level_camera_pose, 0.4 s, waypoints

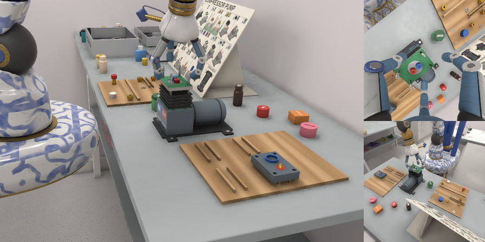R -10 252 895, -9 95 30, 73 -14 67, 82, tips 0 -49 146, 42 24 146, -43 24 147. Base. Camera 406, 1 40 92, 100 -3 0
R497563474491595530573486567082t500500500i500500500m500500500 B500500500

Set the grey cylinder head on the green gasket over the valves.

R500555462492596525559484579083m500501500
